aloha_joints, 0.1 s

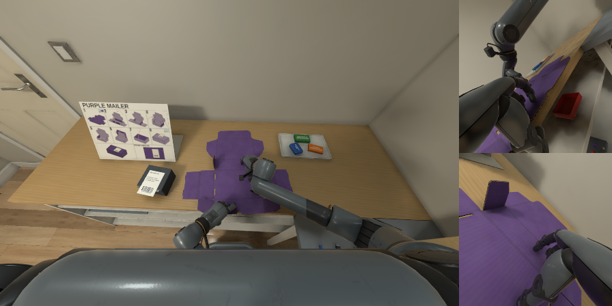R joints 15 37 -57 101 1 -52 57, 498 -89 17, 1 1 -100, 97 24 1, 58, tips 16 -5 123, 28 96 125, 6 43 75, -13 40 67. L joints -33 25 -46 106 -17 -1 10, 299 11 -7, 35 -31 -89, -64 61 -46, 28, tips 17 -15 108, 27 -77 109, 6 -44 75, -13 -41 67. Torso joints 766. Base. Head 0 55. Camera 118 0 711, 58 0 -82, 0 -100 0
[-0.572, 0.430, -0.798, 1.847, -0.291, -0.018, 0.178, 0.30, 0.017, -0.015, 0.108, 0.027, -0.077, 0.109, 0.006, -0.044, 0.075, -0.013, -0.041, 0.067, 0.254, 0.646, -1.003, 1.761, 0.020, -0.913, 0.990, 0.61, 0.016, -0.005, 0.123, 0.028, 0.096, 0.125, 0.006, 0.043, 0.075, -0.013, 0.040, 0.067, 0.766, 0.000, 0.000, 0.000, 0.002, 0.959]

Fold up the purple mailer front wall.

[-0.530, 0.442, -0.803, 1.848, -0.275, -0.040, 0.197, 0.29, 0.018, -0.016, 0.108, 0.027, -0.077, 0.109, 0.006, -0.044, 0.075, -0.013, -0.041, 0.067, 0.224, 0.626, -1.010, 1.710, -0.056, -0.861, 1.027, 0.45, 0.022, 0.006, 0.124, 0.028, 0.096, 0.124, 0.006, 0.043, 0.075, -0.013, 0.040, 0.067, 0.765, 0.000, 0.000, 0.000, 0.001, 0.959]
